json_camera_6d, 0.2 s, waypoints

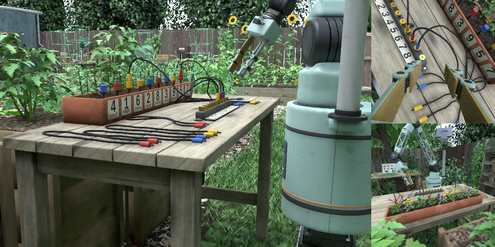R 227 -236 1665, -56 83 4, -51 -38 77, 58. Camera 228, 1 -98 -18
{"arm": {"position": [0.227, -0.236, 1.665], "rotation": [-0.654, -0.413, -0.633, -0.508, -0.381, 0.773], "gripper": 0.058}}

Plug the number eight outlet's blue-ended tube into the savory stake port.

{"arm": {"position": [0.231, -0.241, 1.691], "rotation": [-0.723, -0.295, -0.625, -0.457, -0.476, 0.752], "gripper": 0.058}}
